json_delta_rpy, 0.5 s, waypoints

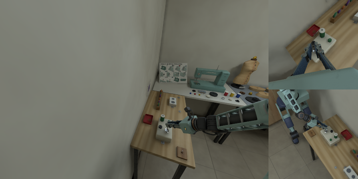R 522 85 146, 40 61 -69, 83 -55 0, 14. Camera 5 164 703, 81 28 -52, 32 -95 0

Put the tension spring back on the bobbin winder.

{"arm": {"position": {"x": -0.7, "y": -1.3, "z": -6.6}, "rotation": {"roll": -0.1, "pitch": 0.0, "yaw": 0.0}, "grip": 0.07}}
